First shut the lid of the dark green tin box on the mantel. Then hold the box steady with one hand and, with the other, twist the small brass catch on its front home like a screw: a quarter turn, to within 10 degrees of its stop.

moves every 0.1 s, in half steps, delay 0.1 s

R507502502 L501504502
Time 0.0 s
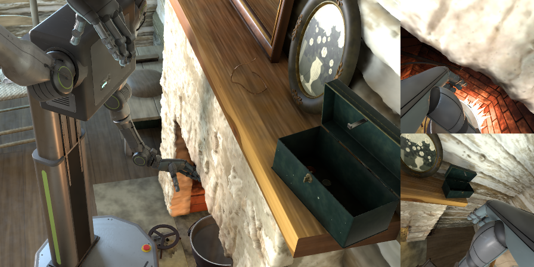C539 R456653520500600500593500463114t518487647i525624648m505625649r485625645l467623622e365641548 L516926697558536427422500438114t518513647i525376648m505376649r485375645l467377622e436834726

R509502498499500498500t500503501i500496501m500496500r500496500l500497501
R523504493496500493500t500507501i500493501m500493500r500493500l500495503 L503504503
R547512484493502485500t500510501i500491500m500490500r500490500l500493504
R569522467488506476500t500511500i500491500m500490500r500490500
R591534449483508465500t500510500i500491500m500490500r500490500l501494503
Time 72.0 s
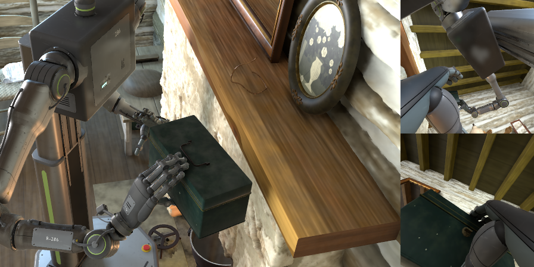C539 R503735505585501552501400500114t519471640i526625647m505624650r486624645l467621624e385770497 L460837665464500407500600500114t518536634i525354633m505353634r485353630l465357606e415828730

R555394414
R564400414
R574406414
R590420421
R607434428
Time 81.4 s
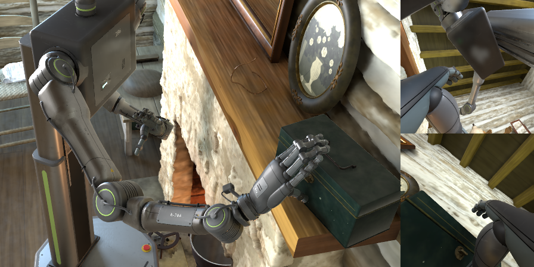C539 R580706487596501528501400500114t518464633i525646633m505646634r485647629l465643606e466763509 L460837665464500407500600500114t518536634i525354633m505353634r485353630l465357606e415828730

R456498485t500492491i500508492m500508492r500507493l498505494
R432496479t500495495i500505495l499504494
R414496473
R407494471r500501499
R407494474l499502497
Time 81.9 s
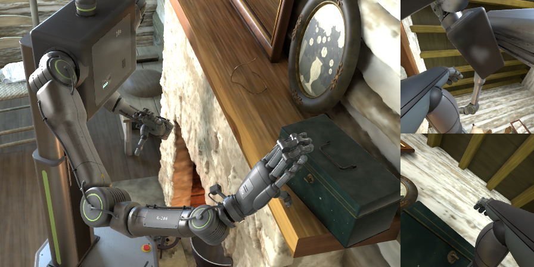C539 R568705484596501528501400500114t518457625i525654625m505655626r485655622l464647601e453766502 L460837665464500407500600500114t518536634i525354633m505353634r485353630l465357606e415828730

R411494476
R422496479
R435496482
R454498486
R471500491
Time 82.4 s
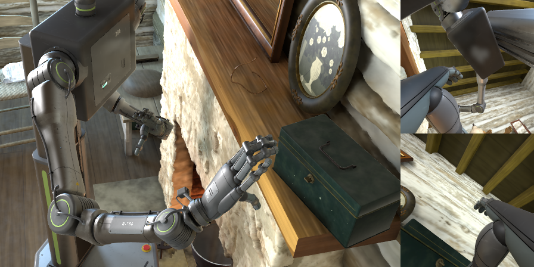C539 R550704479596501528501400500114t518456625i525654625m505655626r485655622l464647601e436765496 L460837665464500407500600500114t518536634i525354633m505353634r485353630l465357606e415828730

R488502495
hold
R503502500
hold
hold
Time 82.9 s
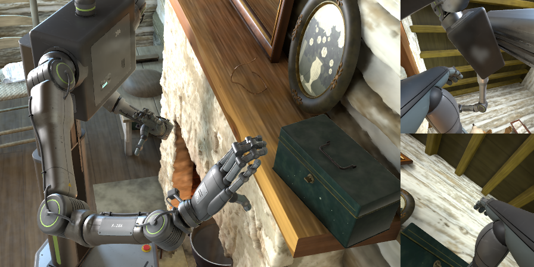C539 R547703478596501528501400500114t518456625i525654625m505655626r485655622l464647601e433765495 L460837665464500407500600500114t518536634i525354633m505353634r485353630l465357606e415828730

hold
hold
R506502500
hold
hold
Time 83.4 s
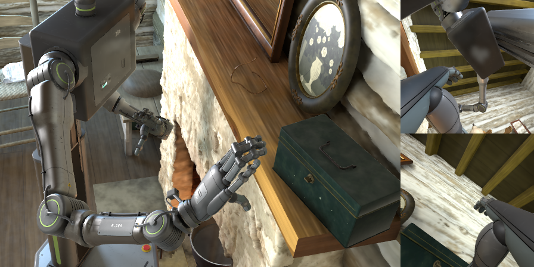C539 R547703478596501528501400500114t518456625i525654625m505655626r485655622l464647601e433765495 L460837665464500407500600500114t518536634i525354633m505353634r485353630l465357606e415828730

done
